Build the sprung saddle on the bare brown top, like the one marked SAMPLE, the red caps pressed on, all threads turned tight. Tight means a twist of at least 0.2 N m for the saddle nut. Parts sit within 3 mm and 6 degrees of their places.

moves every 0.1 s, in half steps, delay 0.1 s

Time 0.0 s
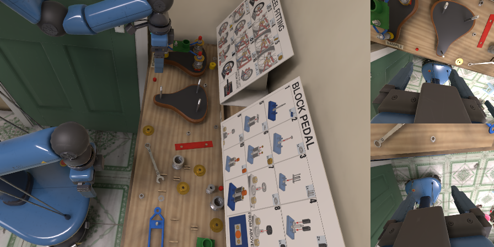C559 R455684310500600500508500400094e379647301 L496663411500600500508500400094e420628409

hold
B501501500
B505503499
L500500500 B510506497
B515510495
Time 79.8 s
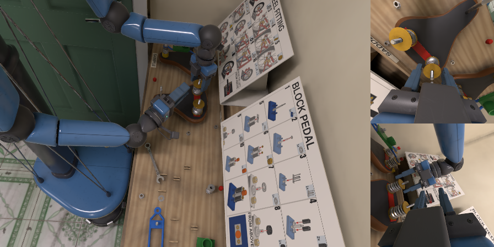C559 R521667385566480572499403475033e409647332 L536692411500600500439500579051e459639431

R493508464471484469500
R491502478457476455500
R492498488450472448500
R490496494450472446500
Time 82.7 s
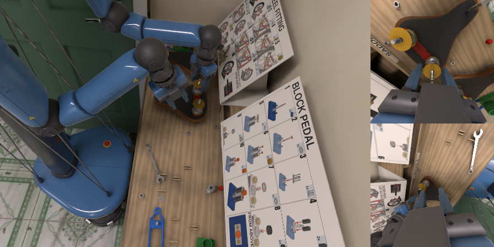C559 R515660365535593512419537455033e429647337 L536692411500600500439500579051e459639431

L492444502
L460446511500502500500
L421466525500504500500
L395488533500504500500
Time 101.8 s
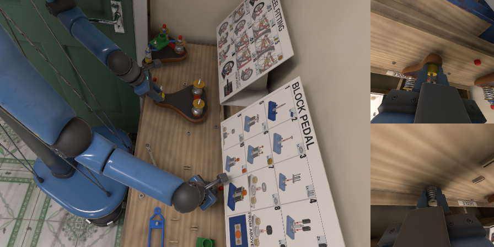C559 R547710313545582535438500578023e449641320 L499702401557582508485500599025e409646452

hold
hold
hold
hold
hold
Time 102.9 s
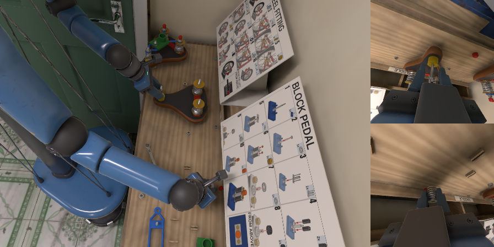C559 R542701316544582536437500577024e442644323 L499690401556583509485500599035e409646452

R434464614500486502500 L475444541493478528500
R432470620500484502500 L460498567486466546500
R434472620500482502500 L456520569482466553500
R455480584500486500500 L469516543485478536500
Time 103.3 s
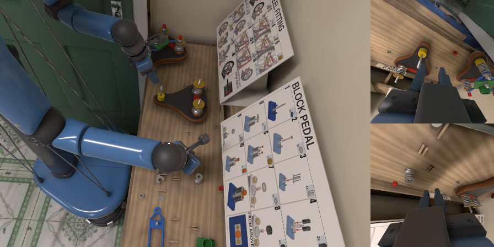C559 R527694341539583539429500570015e426647331 L491685412528596508465502594035e409647448

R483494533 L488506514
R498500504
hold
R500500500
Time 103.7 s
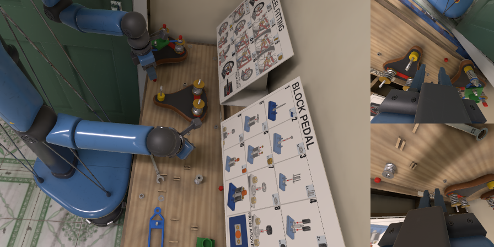C559 R525693345538583541427500568015e424647332 L490685414522597507462502592035e409647447

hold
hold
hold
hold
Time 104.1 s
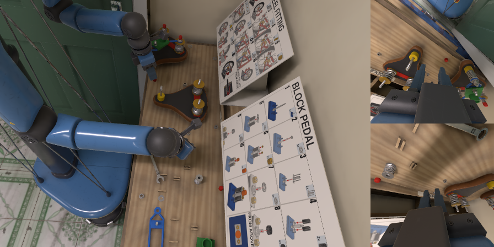C559 R525693345538583541427500568015e424647332 L490685414522597507462502592035e409647447

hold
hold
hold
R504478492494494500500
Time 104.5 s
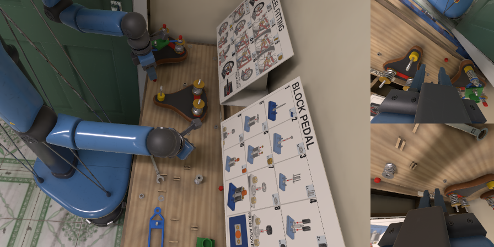C559 R525693345538583541427500568015e424647332 L490685414522597507462502592035e409647447

R509460480486486502500
R519480459470472507500
R526514441458458511519
R530526437454450515500
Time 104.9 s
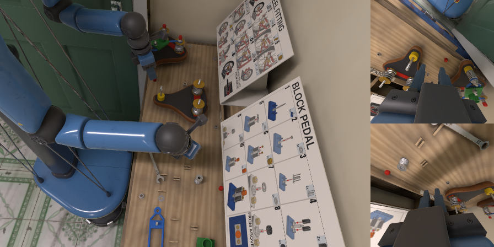C559 R529690337527592529414509550015e435646330 L490685414522597507462502592035e409647447

R528526439455448519500
R526522441461450521500
R522522443467456521500
R517530457475468517500
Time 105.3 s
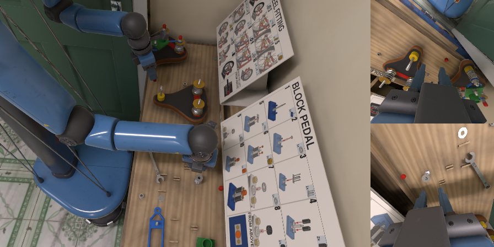C559 R535695324505600507401504513034e452640329 L490685414522597507462502592035e409647447

R509538474484480511500
R504530488494490504500
R502516496
hold
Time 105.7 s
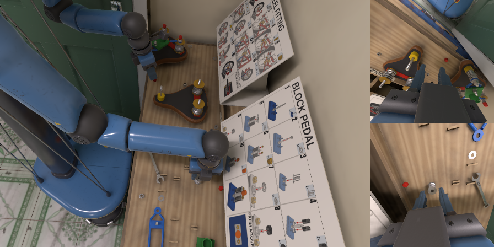C559 R536702320500600500400500503034e457638329 L490685414522597507462502592035e409647447

hold
hold
hold
R500526502
R500550502
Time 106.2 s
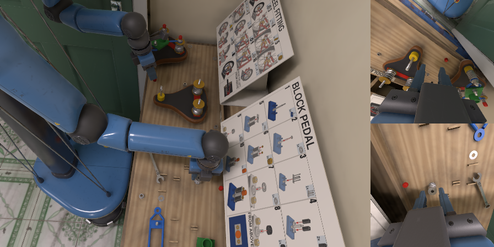C559 R536704321500600500400500503034e457638329 L490685414522597507462502592035e409647447

R500548500
R500534500
R500518500
hold
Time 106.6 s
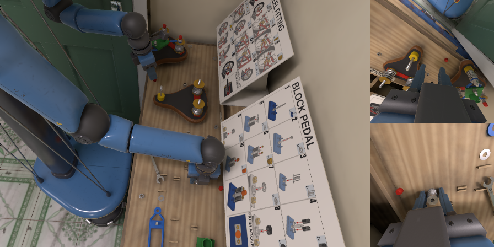C559 R536712321500600500400500503034e458638328 L490685414522597507462502592035e409647447

hold
R498500500498500500481
hold
hold
hold
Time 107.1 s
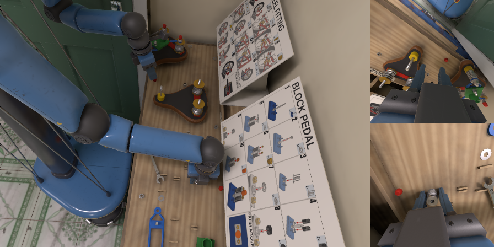C559 R536712321500600499400500503034e458638329 L490685414522597507462502592035e409647447

hold
hold
hold
hold
R496468508 L478488509496498502500
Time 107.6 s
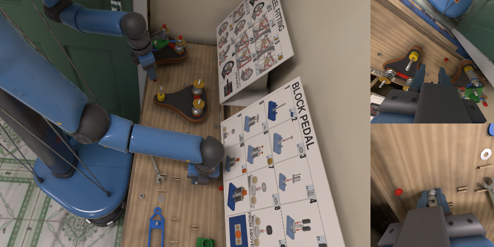C559 R536712321500600499400500503024e458638329 L490685414522597507462502592035e409647447

R489440526 L455476519492496502500
R470440567 L437468528486492502500
R449454606 L429466530482490505500
R442462624 L437468528484492505500
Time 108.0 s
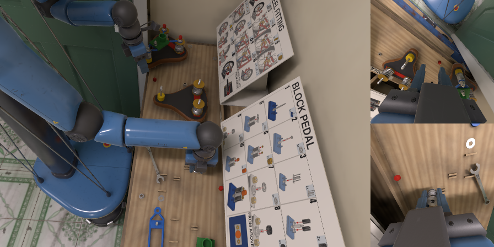C559 R530701334500600499400500503024e450641333 L478679419519598498457510590035e396644451

R442464626 L453476522488494502500
R444464624 L472486511
R446466622 L488494504
R446466624 L498498502500500502500
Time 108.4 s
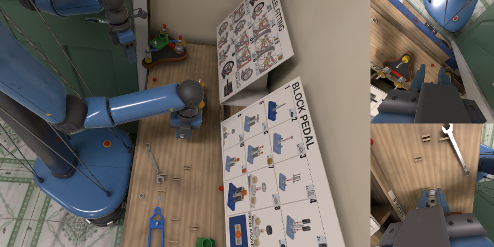C559 R518693361501600499400501503024e442644340 L470676422518598493454514588035e388641452

R444466624
R446464622 L500500500
R450466614
R459472591
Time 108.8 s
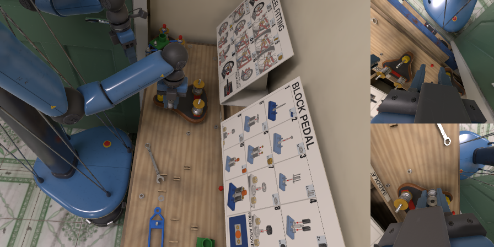C559 R506685387501600499400501503024e440644346 L471676423518598493454514588035e388641452

R468482567
R483490541
R493494518
hold
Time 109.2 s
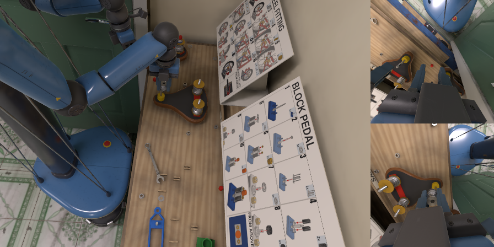C559 R502682397500600499400500503024e440643350 L471676423518598493454514588035e388641452

hold
R500500500
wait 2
R492500514
R487502526
